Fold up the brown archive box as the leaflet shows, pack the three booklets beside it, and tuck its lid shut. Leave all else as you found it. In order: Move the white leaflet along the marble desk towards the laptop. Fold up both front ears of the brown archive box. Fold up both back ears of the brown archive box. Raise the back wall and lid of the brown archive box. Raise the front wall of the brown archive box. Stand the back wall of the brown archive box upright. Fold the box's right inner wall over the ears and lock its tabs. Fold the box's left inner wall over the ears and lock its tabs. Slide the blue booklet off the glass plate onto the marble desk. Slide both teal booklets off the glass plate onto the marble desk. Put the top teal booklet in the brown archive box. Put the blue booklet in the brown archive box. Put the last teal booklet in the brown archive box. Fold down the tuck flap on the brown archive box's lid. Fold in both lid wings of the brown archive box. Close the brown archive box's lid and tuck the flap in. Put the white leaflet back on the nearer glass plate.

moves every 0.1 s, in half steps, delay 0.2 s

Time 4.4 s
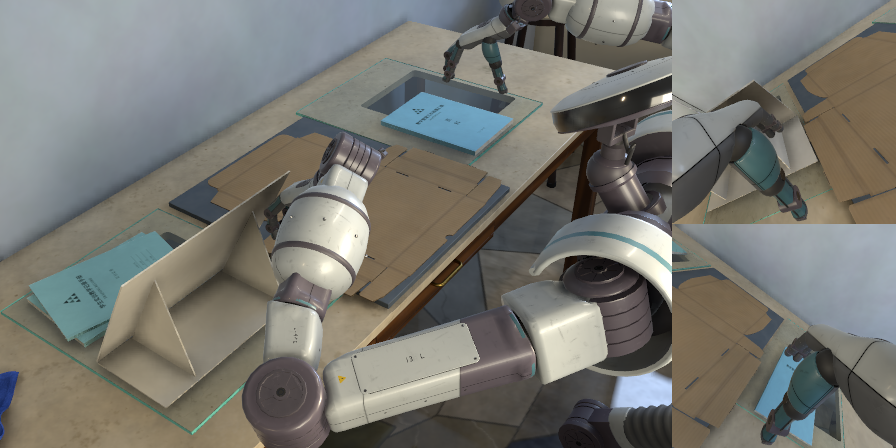C536 R576718695500600500417499556119t521486652i530630654m506630655e709687660 L478737565501600500583499444119t522514652i530370654m506370654e474720443

hold
E509500
E531500
E563500
E597499
E624499
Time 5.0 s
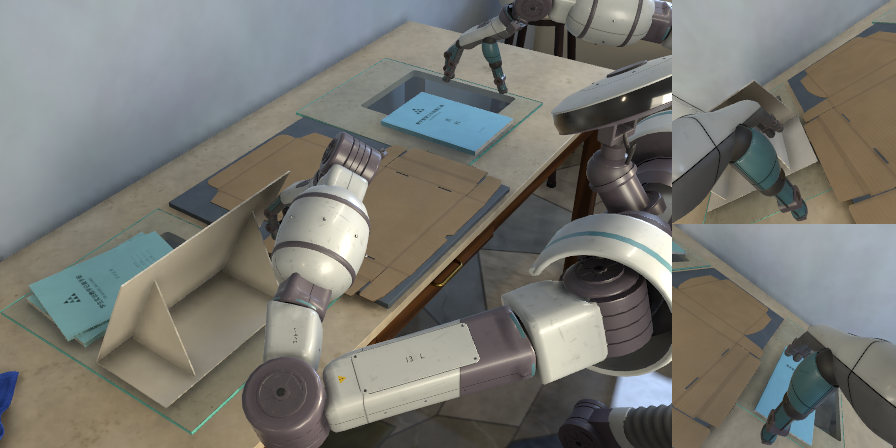C536 R576718695500600500417499556119t521486652i530630654m506630655e709687660 L478737565501600500583499444119t522514652i530370654m506370654e474720444

E640499
E643500
E633500
E611500
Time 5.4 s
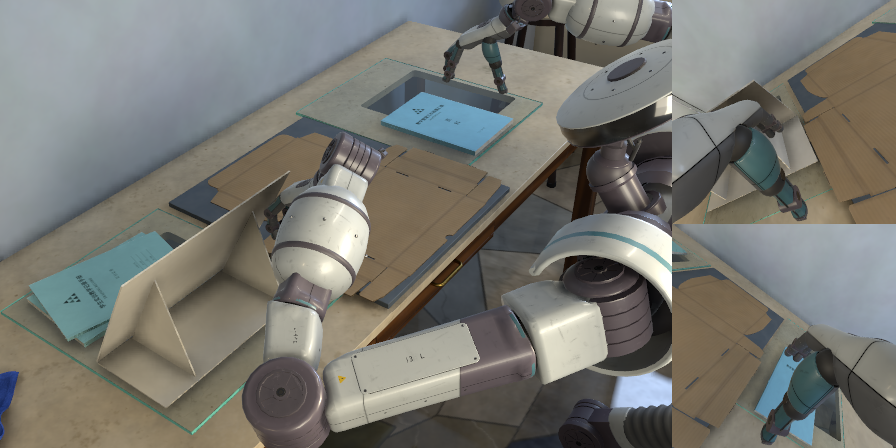C536 R576718695500600500417499556119t521486652i530630654m506630655e709687660 L478737565501600500583499444119t522514652i530370654m506370654e474720444

E579499
hold
hold
hold
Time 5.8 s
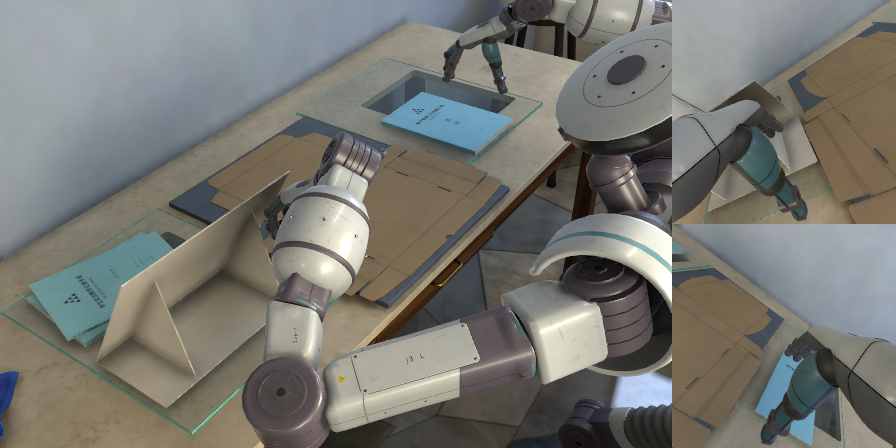C536 R576718695500600500417499556119t521486652i530630654m506630655e709687660 L478737565501600500583499444119t522514652i530370654m506370654e474720443

hold
hold
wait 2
L519476478t500498501i500502501m500503500
L538450457t500494501i500506501m500506500
